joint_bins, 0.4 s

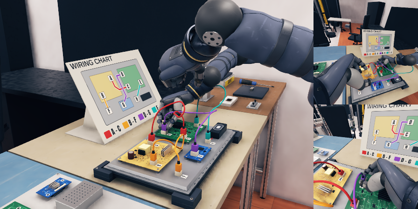R joints 84 -3 -96 75 -141 57 -58, 600 219 71, 12 60 -79, 98 -21 -2, 6, tips 20 32 124, 19 60 126, 7 45 63, -10 43 56, -22 42 51. L joints 103 83 -84 78 132 -79 2, 492 437 276, -14 -67 -73, -98 20 1, 17, tips 15 -24 124, 15 -70 125, 7 -43 74, -10 -40 66, -21 -39 60. Torso joints 637. Camera 383 1068 425, 26 -91 -31, -96 -28 0

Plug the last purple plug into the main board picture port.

128 128 128 129 128 128 128 45 126 121 128 126 136 128 128 128 132 128 127 130 127 129 130 128 128 128 129 128 128 128 45 128 128 128 128 128 128 128 128 128 128 128 128 128 128 128 128
